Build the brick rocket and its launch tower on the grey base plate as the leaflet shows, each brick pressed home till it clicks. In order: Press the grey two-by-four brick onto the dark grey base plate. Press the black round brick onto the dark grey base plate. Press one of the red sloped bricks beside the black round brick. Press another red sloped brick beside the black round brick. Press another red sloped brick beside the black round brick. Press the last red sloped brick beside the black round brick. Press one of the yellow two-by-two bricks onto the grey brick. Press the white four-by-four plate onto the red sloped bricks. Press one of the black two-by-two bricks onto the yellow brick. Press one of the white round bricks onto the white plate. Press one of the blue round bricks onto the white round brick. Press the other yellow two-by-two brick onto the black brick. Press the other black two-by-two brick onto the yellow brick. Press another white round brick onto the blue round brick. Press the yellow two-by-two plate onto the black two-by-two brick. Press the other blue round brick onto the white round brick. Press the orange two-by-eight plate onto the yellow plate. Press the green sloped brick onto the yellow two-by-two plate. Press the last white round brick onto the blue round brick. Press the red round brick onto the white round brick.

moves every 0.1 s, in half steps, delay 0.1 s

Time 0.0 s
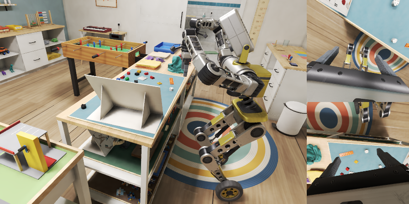C530 R575598601500600500497500400110e631553646 L553604523500600500503500600110e570580460

hold
R500494500 L500494500
R500482500e500482500 L500482500e500482500
R500466500e500464500 L500464500e500464500
R500452500e500454500 L500452500e500454500
R500446500e501454498 L500448500e500452503
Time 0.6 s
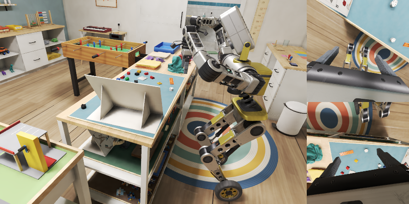C530 R575592601500600500497500400110e631549646 L553598523500600500503500600110e570576461

R500452500e501456498 L500452500e502454501
R500460500e500458500 L500458500e500458500
R500464500e499460502 L500464500e498460499
R500470500e499462504 L500472500e498466496
L500486500
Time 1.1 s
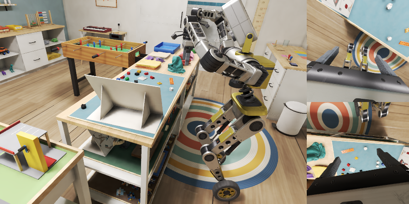C530 R575580601500600500497500400110e632537646 L553586523500600500503500600110e571564461

hold
hold
L500498500
hold
hold
B501500504
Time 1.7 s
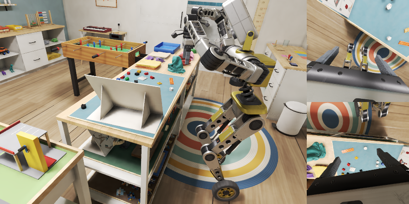C530 R576579601500600500497500400110e631534646 L553585523500600500503500600110e570562460

B503500511
B506500520
R498500499 B509500528
B511500536
R498500499 L500500497 B513501544
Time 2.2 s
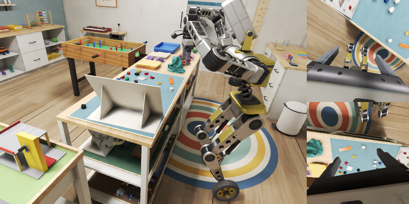C530 R570579597500600500502500400110e623534645 L551585518500600500498500600110e572562456

B515501551
B517501557
R498500499 B518501562
B520501568
B521501573
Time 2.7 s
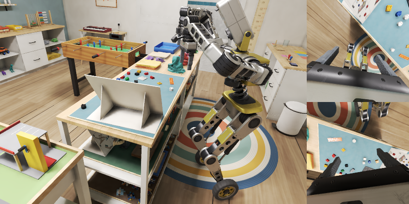C530 R551579579500600500521500402110e595534636 L549585497500600500479500598110e581562441

B522502577
B523502580
L501500498 B524502582
B525502583
B525502584
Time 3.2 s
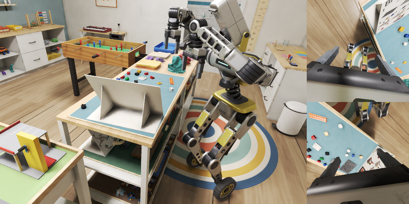C530 R531579547500600500548500412110e556534614 L552585468500600500452500587110e599562424

R501500498 B525502584
B524502583
B523502581
B523501579
B522501575
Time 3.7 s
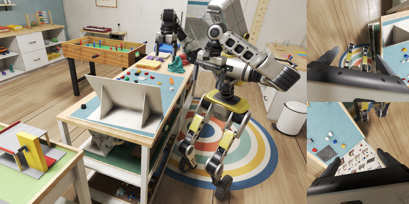C530 R521579512500600500571500429110e524534579 L563585441500600500429500571110e623562411

B521501571
B519502566
B518501560
B516501554
R499500502 L499500502 B514500547
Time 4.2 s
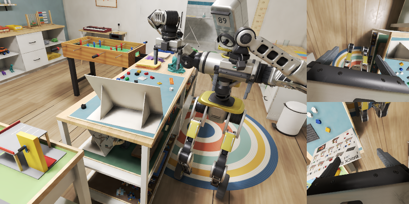C530 R522579474500600500588500452110e507534544 L582585419500600500412500548110e646562407

B511500540
B509500532
B507501525
R499500502 B505500516
L497500500 B502500508
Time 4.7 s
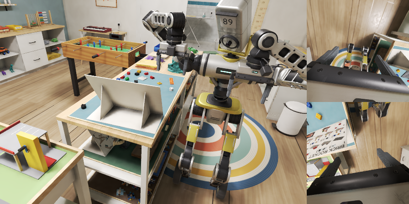C530 R526579456500600500594500465110e501534523 L593585410500600500406500535110e658562407

B495500502
B482500500
R502498504 B467500499
B454500499
B445500500
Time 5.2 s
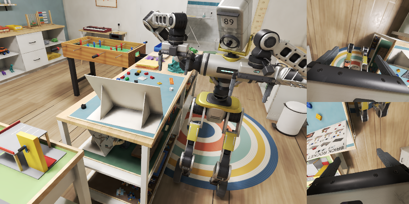C530 R528580461500600500594500466110e503534528 L596586415500600500406500534110e661562414

B442500500
B445500500
B454500499
B466500500
B481500500
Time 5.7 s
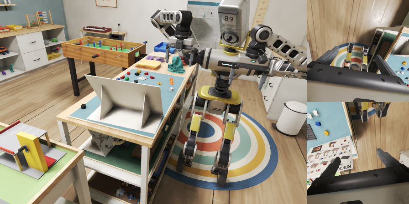C530 R538579489500600500594500466110e513534555 L606585443500600500406500534110e670562440

hold
hold
hold
hold
hold
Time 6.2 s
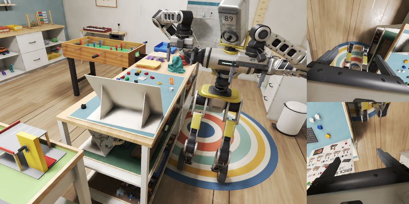C530 R539579493500600500594500466110e514534560 L607585447500600500406500534110e672562445

hold
hold
hold
R502496501498500499500
R500492503496502499500
R501484506494504498500
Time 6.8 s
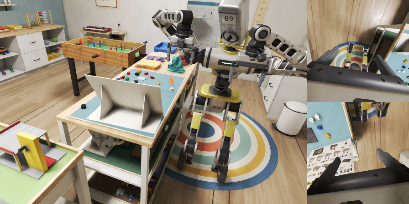C530 R540579493500600500594500466110e514534560 L607585447500600500406500534110e672562445

R503478510490506497500
R504472511486508495500
R505468516484508495500
R506464519482508494500
R508460523480510493500
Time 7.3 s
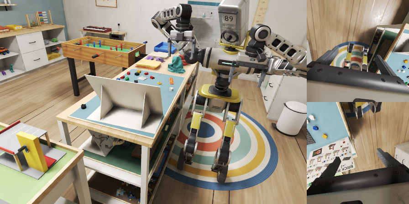C530 R540573496503599489592493461110e513537567 L607585447500600500406500534110e672562445

R510456527479512492500
R510452533474510491500e485538539
R512450537471510488500e481546538
R513450542470510487500
R514450548470510487500
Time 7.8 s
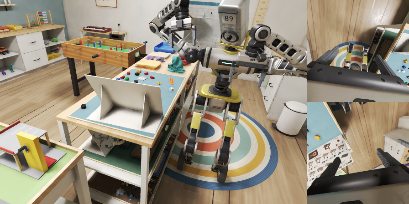C530 R543559505510593464586473456110e510546577 L607585447500600500406500534110e672562445

R516454555469508484500
R517456560468506483500
R517460563465504483500
R518464566465504483500
R518472569464500481500
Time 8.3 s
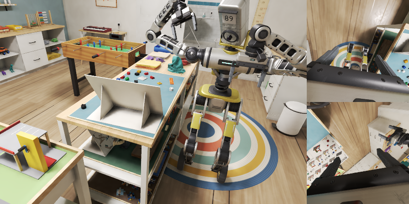C530 R548547520519575436577448463110e505562585 L607585447500600500406500534110e672562445

R519478572464498481500
R517484573464496481500
R517492573465494483500
R519500572465490483500
R518508569468486483500e481544448 Le500502500
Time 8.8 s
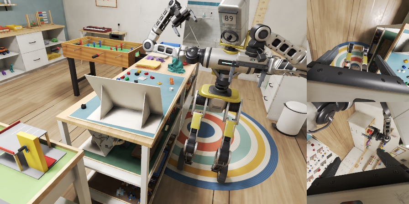C530 R553543540532545417567427487110e499579580 L607585447500600500406500534110e672562445

R519516567472482484500e479532439
R521524568478474486500e481520428
R523538572487464488500e484510418
R524552578499452494500e488500413
R519568584510442503500e495486411
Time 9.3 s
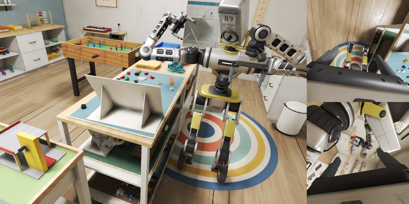C530 R558550559557521420556419518110e495587563 L607585447500600500406500534110e672562445

R505580589522438514500e502476411
R485586589530440527500e507462415
R465586583532444537500e512456424
R446580572530452543500e515458434
R429572561528458549500e519454442
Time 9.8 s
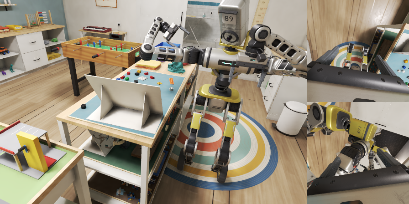C530 R555571581580548465559425530110e495580540 L607585447500600500406500534110e672563445

R415562549523464552500e523448447
R408550536519470554500e525448454
R402538524516476555500e526450459
R400526512513480552500e527454465
R404514505509484552500e527454470
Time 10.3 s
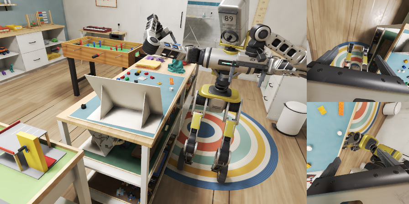C530 R531585591553584496579452538110e501566527 L607585447500600500406500534110e672562445

R410504497505486549500e528456476
R418496493502490544500e526462479
R427490490501492538500e524466485
R437488487500494533500e521470488
R450486487498496529500e518476489
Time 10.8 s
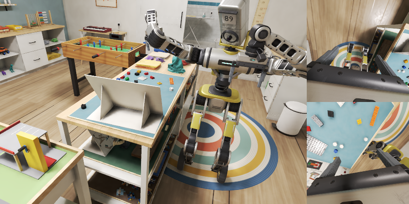C530 R509585589516599502588485545110e508555521 L607585447500600500406500534110e672562445

R460488490498498523500e515480494
R470490493498498516500
R482492494500498510500
R492496497
R498500499499500502500
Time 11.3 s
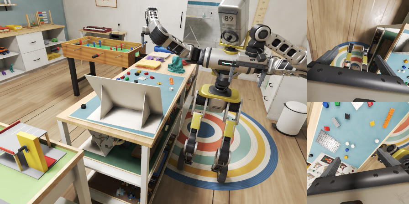C530 R501582587501600500588499547110e512551519 L607585447500600500406500534110e672562445

hold
hold
R499500502500500500460
R492498504500500500460e503492502
R482500507500498500460e508484503
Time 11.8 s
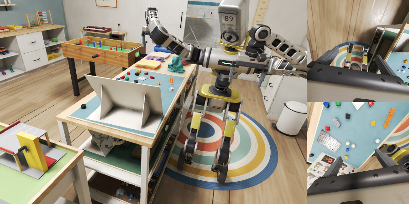C530 R501582587500600500588500547099e512551520 L607585447500600500406500534110e672562445

R467526510500496500473e514474505
R454558515500494500500e507482508
R438588519500490500500e486506515
R430606523502488501500
R426612525502486501500
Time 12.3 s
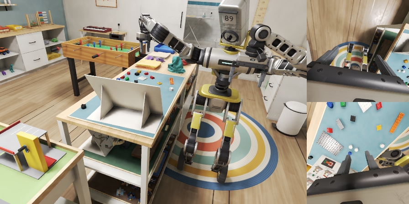C530 R489596591501600500585500552043e512548522 L607585447500600500406500534110e672562445

R429612524502484501500
R429614524500482500500
R429614524499482502500
R429614524500484503500
R430612523502484501500
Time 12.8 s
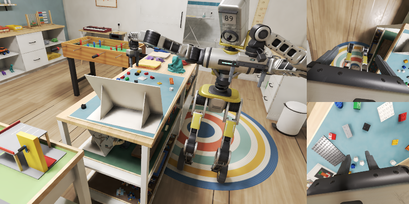C530 R470627597501600499576500565043e502558532 L607585447500600500406500534110e672562445

R436606522502486501500
R443598519500490503500
R458584516500492503500
R470568513502494501500
R482548507
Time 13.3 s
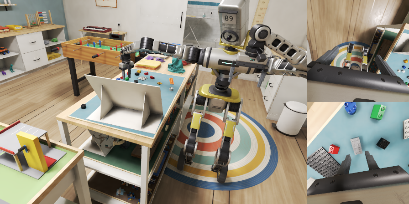C530 R455652601500600499569500572043e496570547 L607585447500600500406500534110e672562445

R492532504
R499516502
hold
hold
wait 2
R500512503
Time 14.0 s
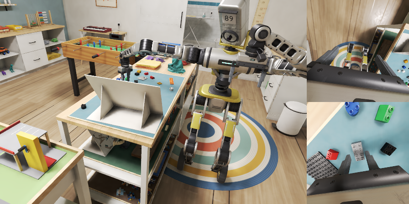C530 R454658602500600500569500572043e495574550 L607585447500600500406500534110e672562445

R502524504
R502530504
R500530503
R500522500
R500512500500500500460
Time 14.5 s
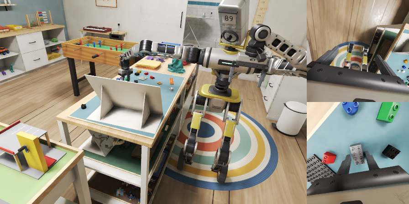C530 R454663603500600500569500572043e494576553 L607585447500600500406500534110e672562445

R500506500500500500460
R500502500500500500460
R500500500500500500490
R500498500500500500490
R500486497500502500490
R499472492500504500500
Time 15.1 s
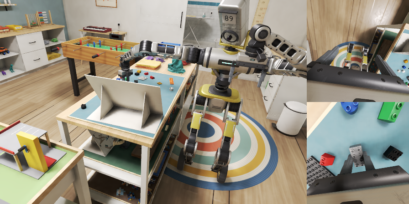C530 R454665603500600500569500573031e494577553 L607585447500600500406500534110e672562445

R500466467500518500500
R501466443500534500500
R500474420500552500500
R502484408500564500500
R501492406500570500500
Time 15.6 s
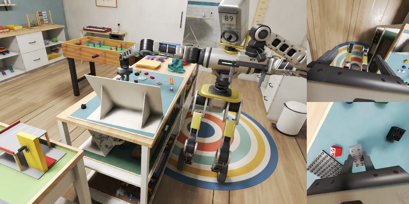C530 R454658592499600500584500554031e496572541 L607585447500600500406500534110e672562445

R500492410498572499500
R499494412498572499500
R499494412498572499500
R500496410500566500500
R502502414500558500500
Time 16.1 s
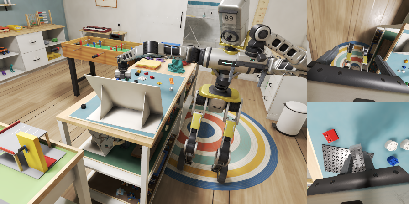C530 R454656567500600500600500491031e502571522 L607585447500600500406500534110e672562445

R502514431500544500500
R499524452498528499500
R498526476498514499500
R499522492
R500512500
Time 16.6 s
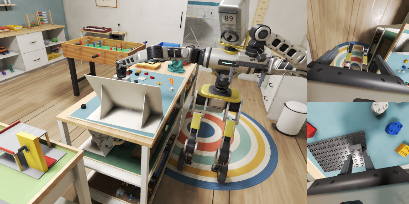C530 R454660551500600500591500458031e507574513 L607585447500600500406500534110e672562445

R500504500
hold
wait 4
R500504500
R498510499
R498512499
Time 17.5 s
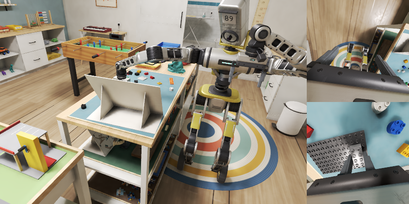C530 R454661551500600500590500457031e507575513 L607585447500600500406500534110e672562445

R500510500
R500514500
R500520500
R500528500
R500532500501500498500
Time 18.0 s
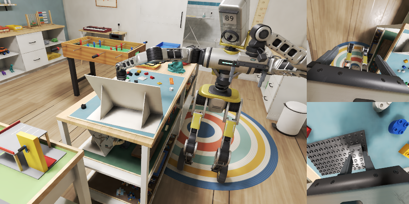C530 R454663551499600500590500457031e506577513 L608585447500600500406500534110e672562445

R500528500
R500526500
R500514500
R500504500
R500500500
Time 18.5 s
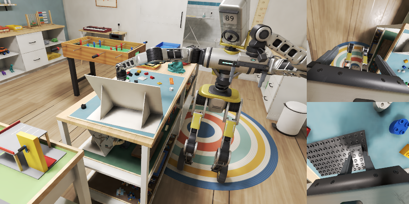C530 R454664551499600500590500457031e506577513 L608586447500600500406500534110e672562445

hold
hold
hold
R500500500500500500514
R500500500500500500513
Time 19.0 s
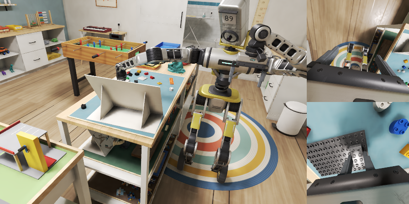C530 R454664551500600500590500457031e506577513 L607585447500600500406500534110e672562445

hold
hold
R500498500
R502482501
R500462503
R497434520506498499500
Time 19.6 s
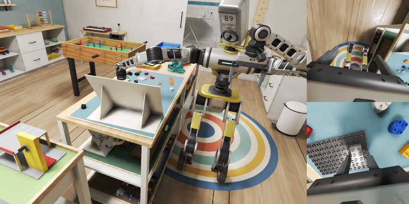C530 R454661551500600500590500457044e507576513 L607585447500600500406500534110e672562445

R493414545511496498500
R491404568517492498500
R488402586521490496500
R487402593528490493500
R485402596530488493500
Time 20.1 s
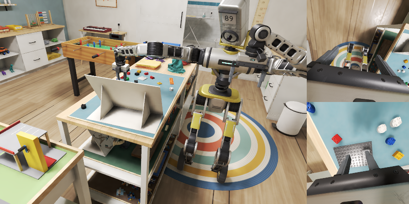C530 R452638567502599514593504463044e507569515 L607585447500600500406500534110e672562445

R485402596530488493500
R486404598532488491500
R487406600532488491500
R487408600530488493500
R486418598525490494500
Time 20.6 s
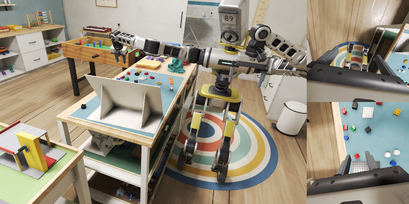C530 R448612593506591542597506475044e502567524 L607585447500600500406500534110e672562445

R485430589520492493500
R487444573515494496500
R491456558510496497500
R493468540506498499500
R495480526
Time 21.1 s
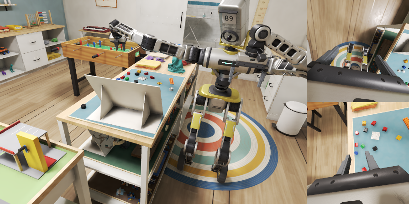C530 R445595613507584554598504481044e498565539 L607585447500600500406500534110e672562445

R497488510503500500500
hold
R500500500
hold
B501500500
B505500500
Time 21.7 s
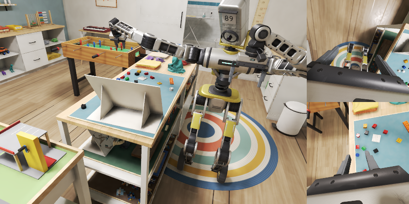C530 R445593615507583555598504481044e498564543 L607585447500600500406500534110e672562445

B511500500
B520500500
B528500500
B536500500
B543500500
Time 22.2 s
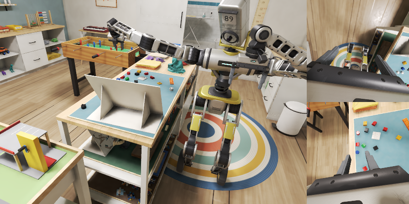C530 R442593608507583555598504481044e495564536 L605585440500600500406500534110e669562437

B550500499
B556500499
B561500500
B564500500
B567500500
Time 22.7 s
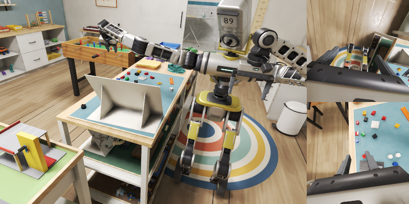C530 R433593582507583555598504481044e486564510 L595585414500600500406500534110e660562412

B570500499
B572500500
B572500500
B571500500
B570500499
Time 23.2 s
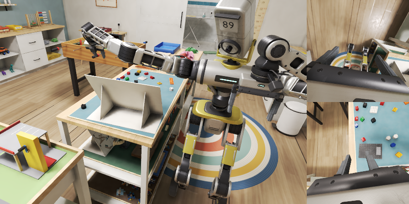C530 R420593547507583555598504481044e473564475 L582585379500600500406500534110e647562376

B567500499
B564500500
B559500500
B554500500
B548500499
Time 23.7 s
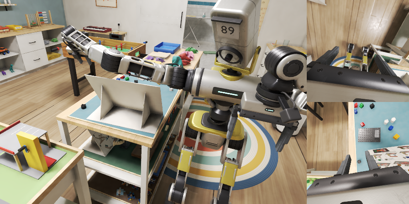C530 R408593514507583555598504481044e461564442 L570585345500600500406500534110e635562343

B542500500
B535500500
B527500500
R500500503 B518500500
B510500500
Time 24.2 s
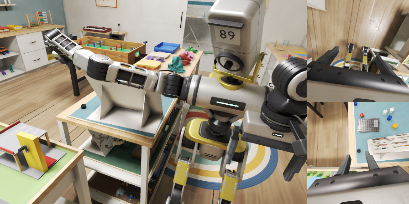C530 R401593494507583555598504481044e454564422 L563585325500600500406500534110e628562323

hold
hold
hold
hold
hold
